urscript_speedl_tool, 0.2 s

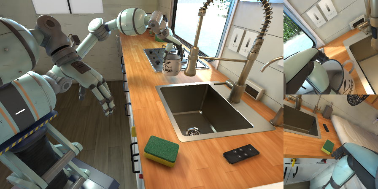R -138 276 367, 0 100 0, 90 0 -44, 96, tips 15 -12 123, 21 106 124, 4 106 125, -13 107 122. L 167 293 776, 0 100 0, -94 0 -35, 85, tips 16 3 124, 21 -97 125, 4 -98 125, -13 -94 122. Camera 1336, 0 56 83, 100 -1 0

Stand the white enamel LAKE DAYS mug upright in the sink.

speedl(in_tool([0.000, 0.000, 0.000, 0.00, 0.00, 0.00]), a=5) # right
rq_move(0) # right
set_thumb([0.000, 0.000, 0.000]) # right
set_index([0.000, 0.000, 0.000]) # right
set_middle([0.000, 0.000, 0.000]) # right
set_ring([0.000, 0.000, 0.000]) # right
speedl(in_tool([0.136, 0.165, -0.011, 0.00, 0.00, 0.15]), a=5) # left
rq_move(68) # left
set_thumb([-0.012, -0.003, -0.002]) # left
set_index([0.000, 0.000, 0.000]) # left
set_middle([0.000, 0.000, 0.000]) # left
set_ring([0.003, -0.005, -0.002]) # left
